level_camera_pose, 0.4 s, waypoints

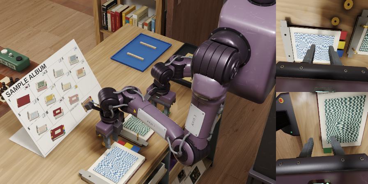R 88 1132 1177, 0 100 -1, -83 0 56, 45. L -102 1104 996, 0 100 -1, 56 1 83, 35. Base. Camera 1204, 0 65 76, 100 0 0
R522783544500600499417500556045 L475776499500600499556501583035 B500500500

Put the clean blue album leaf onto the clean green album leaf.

R521783543500600500417500556045 L474777498500600500556500583035 B500585500
